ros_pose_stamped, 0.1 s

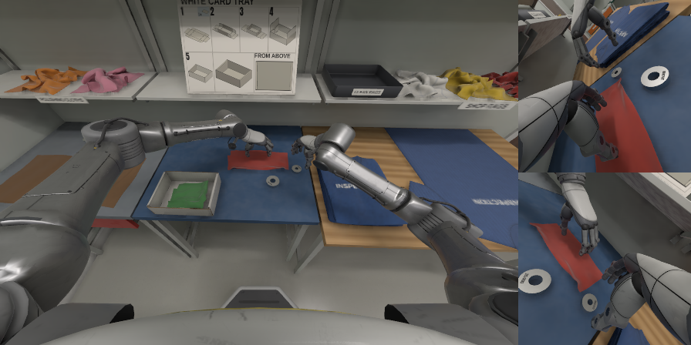R 653 -178 95, 6 2 -100, 92 38 7, 75, tips 11 6 134, 25 96 135, 7 97 135, -11 96 132. L 723 3 54, 14 -3 -99, -14 99 -5, 80, tips 11 -3 134, 25 -99 135, 6 -99 135, -11 -99 131. Base. Head 0 50. Camera 134 -1 629, 64 0 -77, 0 -100 0
right_pose: {position: {x: 0.6531, y: -0.1783, z: 0.0949}, orientation: {x: 0.557, y: 0.830, z: 0.027, w: 0.020}}
right_gripper: {position: 0.0747}
right_thumb: {thumb_x: 0.0112, thumb_y: 0.0056, thumb_z: 0.1342}
right_index: {index_x: 0.0250, index_y: 0.0965, index_z: 0.1355}
right_middle: {middle_x: 0.0069, middle_y: 0.0966, middle_z: 0.1353}
right_ring: {ring_x: -0.0113, ring_y: 0.0964, ring_z: 0.1317}
left_pose: {position: {x: 0.7228, y: 0.0029, z: 0.0540}, orientation: {x: -0.074, y: 0.995, z: -0.022, w: 0.069}}
left_gripper: {position: 0.0798}
left_thumb: {thumb_x: 0.0108, thumb_y: -0.0028, thumb_z: 0.1338}
left_index: {index_x: 0.0249, index_y: -0.0987, index_z: 0.1352}
left_middle: {middle_x: 0.0061, middle_y: -0.0988, middle_z: 0.1353}
left_ring: {ring_x: -0.0114, ring_y: -0.0994, ring_z: 0.1310}
base: {forward: 0.0000, left: 0.0000, turn_left: 0.000}
head: {pan: 0.001, tilt: 0.873}

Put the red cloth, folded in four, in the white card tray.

right_pose: {position: {x: 0.6512, y: -0.1829, z: 0.0968}, orientation: {x: 0.539, y: 0.842, z: 0.027, w: 0.019}}
right_gripper: {position: 0.0748}
right_thumb: {thumb_x: 0.0116, thumb_y: 0.0056, thumb_z: 0.1343}
right_index: {index_x: 0.0249, index_y: 0.0967, index_z: 0.1355}
right_middle: {middle_x: 0.0068, middle_y: 0.0968, middle_z: 0.1353}
right_ring: {ring_x: -0.0113, ring_y: 0.0961, ring_z: 0.1317}
left_pose: {position: {x: 0.7253, y: -0.0079, z: 0.0518}, orientation: {x: -0.008, y: 0.997, z: -0.022, w: 0.072}}
left_gripper: {position: 0.0797}
left_thumb: {thumb_x: 0.0106, thumb_y: -0.0034, thumb_z: 0.1342}
left_index: {index_x: 0.0248, index_y: -0.0989, index_z: 0.1352}
left_middle: {middle_x: 0.0061, middle_y: -0.0984, middle_z: 0.1353}
left_ring: {ring_x: -0.0113, ring_y: -0.0989, ring_z: 0.1310}
base: {forward: 0.0000, left: -0.0003, turn_left: 0.000}
head: {pan: 0.002, tilt: 0.873}
